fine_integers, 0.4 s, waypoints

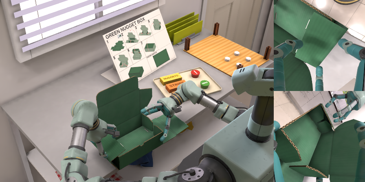R 527 -63 93, 7 95 -29, 88 8 48, 142, tips 0 -92 141, 74 43 145, -86 50 135. L 544 159 110, 4 -32 -95, -82 53 -22, 83, tips 0 53 147, 41 -24 147, -42 -24 146. Base. Camera -269 710 1164, 58 -52 -63, -66 -75 0
52749,-6258,9313,-11512,-18244,-14134,14210,0,-9200,14080,7366,4267,14531,-8634,5028,13513,54371,15933,11029,13846,-26465,4666,8330,0,5326,14660,4111,-2380,14658,-4172,-2411,14649,0,0,0

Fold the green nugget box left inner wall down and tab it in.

52746,-6246,9325,-11508,-18242,-14138,14210,0,-8962,14206,7276,4226,14587,-8360,4757,13745,54336,16272,10919,13566,-26203,5295,6945,0,4545,14660,3489,-1951,14660,-3560,-2089,14651,1,-1,0
